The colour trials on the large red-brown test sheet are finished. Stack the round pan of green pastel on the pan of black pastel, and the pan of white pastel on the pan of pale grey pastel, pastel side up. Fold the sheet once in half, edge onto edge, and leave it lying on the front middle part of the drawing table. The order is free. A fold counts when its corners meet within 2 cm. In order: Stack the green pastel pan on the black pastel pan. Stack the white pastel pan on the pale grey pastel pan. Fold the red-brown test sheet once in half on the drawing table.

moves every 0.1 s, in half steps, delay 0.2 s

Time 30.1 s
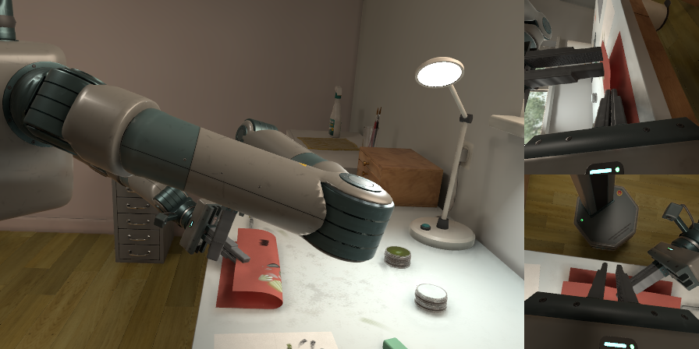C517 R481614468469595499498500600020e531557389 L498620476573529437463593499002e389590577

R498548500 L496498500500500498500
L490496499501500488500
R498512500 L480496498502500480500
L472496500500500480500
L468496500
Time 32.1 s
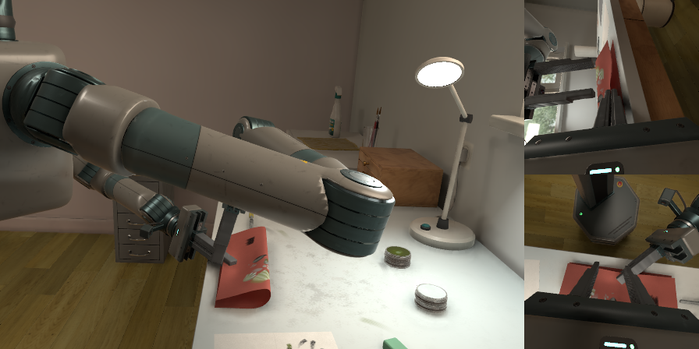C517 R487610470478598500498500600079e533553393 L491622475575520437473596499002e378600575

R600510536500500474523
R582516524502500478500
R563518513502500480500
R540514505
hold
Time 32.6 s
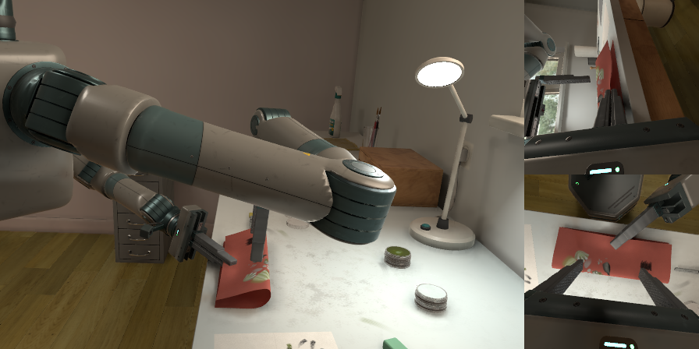C517 R507611477495600500498500600128e534553397 L491622475575520437473596499002e378600575

hold
hold
hold
hold
R498518500
R498538502
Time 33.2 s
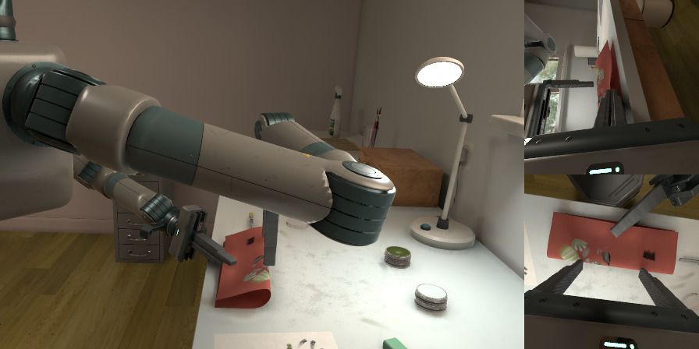C517 R510612478500600500498500600128e534553397 L491622475575520437473596499002e378600575

R498558500
R498564500
R496558500
R494548500
R494534500
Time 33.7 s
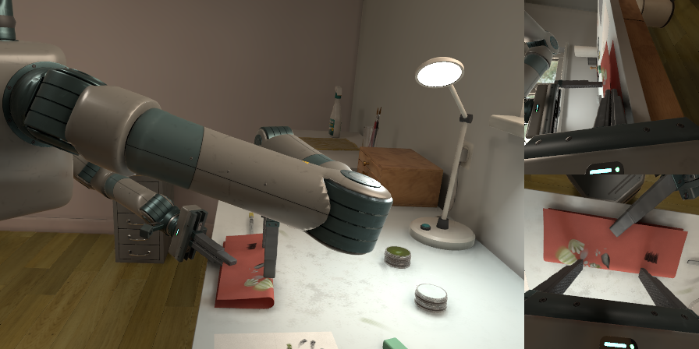C517 R511622478500600500498500600128e533557396 L491622475575520437473596499002e378600575

R496518500
R500496500
R500472504e505486510
R500452524e512478531
R498446548e514484557
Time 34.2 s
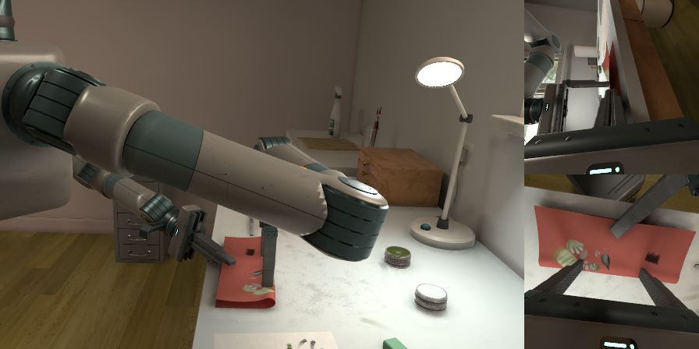C517 R510624478500600500498500600128e533558396 L491622475575520437473596499002e378600575

R498462578
R499486592
R498518580
R500540554
R498548528
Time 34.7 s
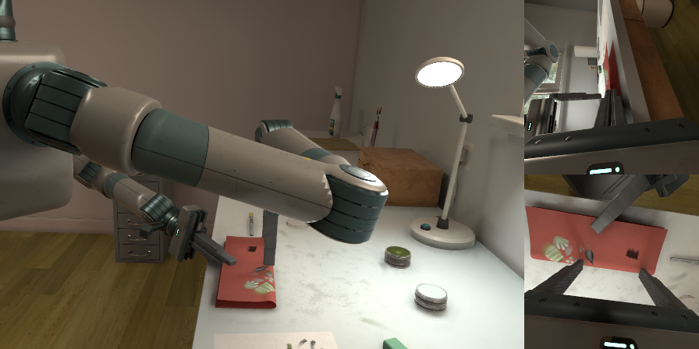C517 R511618491500600500498500600128e535558410 L491622475575520437473596499002e378600575

R499542512
R498526504
R500512502
R500488500
R500464494
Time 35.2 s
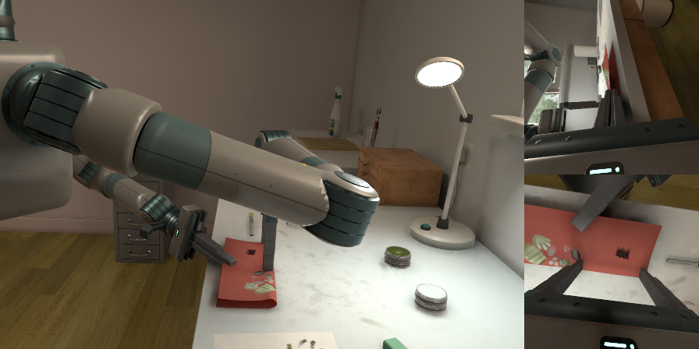C517 R511625495499600500498500600128e534562414 L491622476575520437473596499002e378600575

R502450468
R501448436
R502460400
R502476376
R502492366
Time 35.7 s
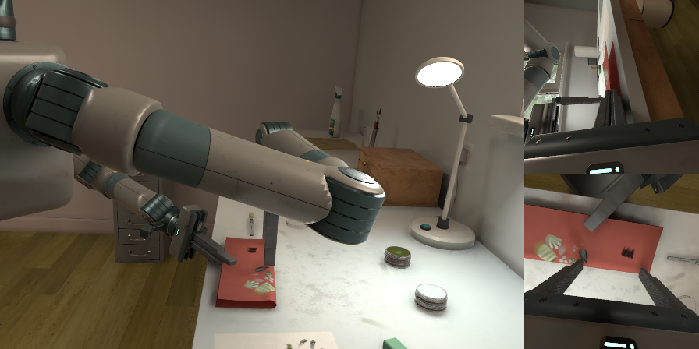C517 R511617487500600500498500600128e535557405 L491622475575520437473596499002e378600575

R502502368
R500524392
R500542424
R499552458
R500546480
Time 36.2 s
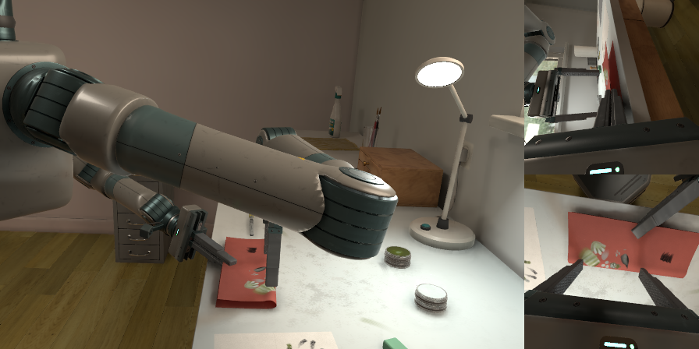C517 R512620463500600501498499600128e530551380 L491622475575521437473596499002e378600575

R499530492
hold
hold
hold
R500506498
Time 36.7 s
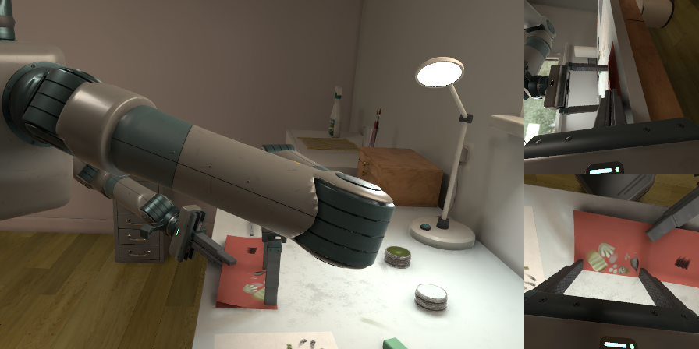C517 R511625461499600500498499600128e529552378 L491622475575520437473596499002e379600575

hold
L500496502502500502514
L502486502
L496484502
L484490501
L466488499
L448486498e463502511
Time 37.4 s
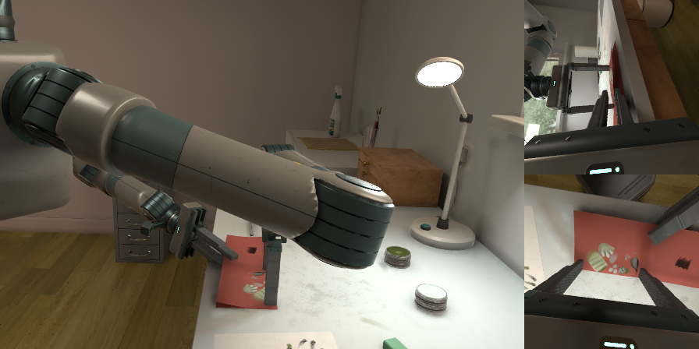C517 R512625461499600500498500600128e529553378 L491620475575521437473596500016e379598576

L434482497e451504514
L426478496e443504516
R500494498 L428476496e445504514
R500474498 L436476497e451502512
R510446499 L446474498498500500524e461500513
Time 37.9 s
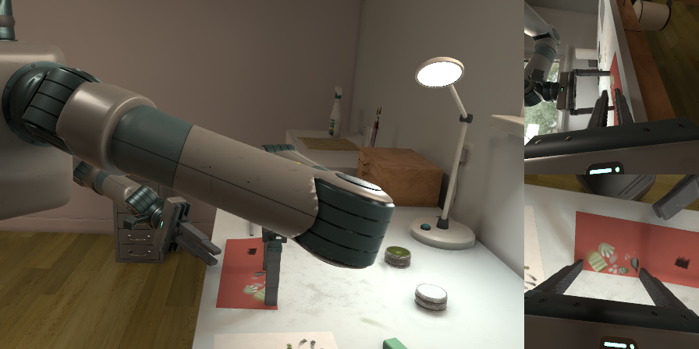C517 R512625461500600500498500600128e529552378 L479617475575522437472596500016e370599578

R522418500e508464501 L454470498e469496514
R538404503 L460466499500500498540e477492512
R550400502 L464468497500500498530e483490511
R552412502 L470472500500500500532e485490509
R548426502 L476478498e489492507
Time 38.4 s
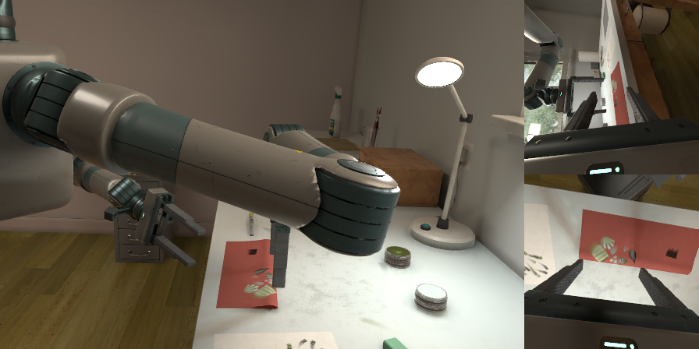C517 R517611461500600500498500600128e529546377 L470611475575521437472596500070e363599581

R536448501 L482482499e494494506
hold
R508486501
hold
hold
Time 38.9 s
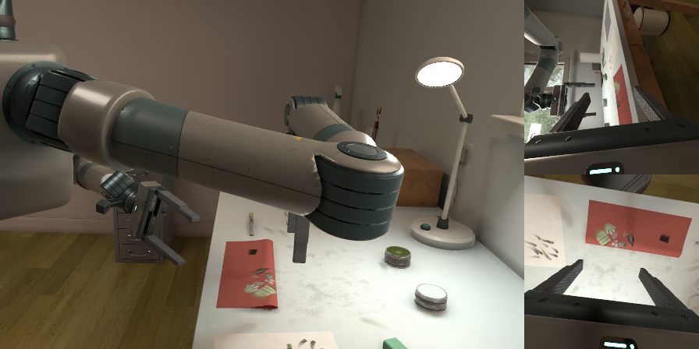C517 R524601461500600500498500600128e530542377 L467608475575521437472596499100e362598582

hold
hold
hold
hold
hold
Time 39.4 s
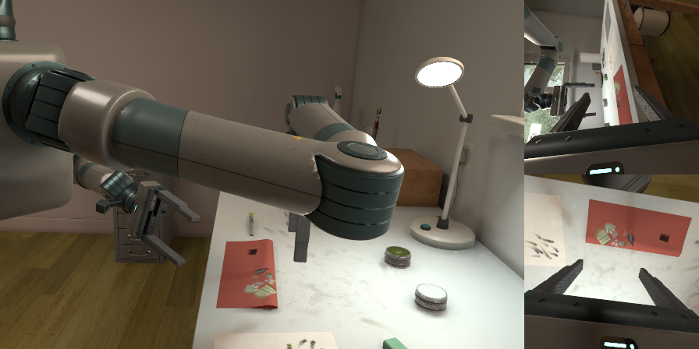C517 R524601461500600500498500600128e530542377 L467608475575521437472596499100e361598582

hold
hold
hold
hold
hold
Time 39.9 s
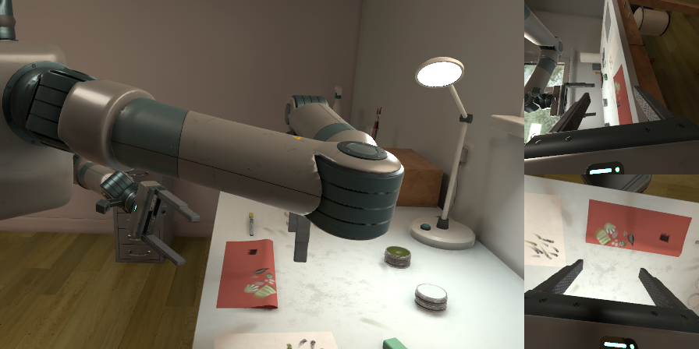C517 R524601461500600500498500600128e530542377 L467608475575521437472596499100e361598582

done
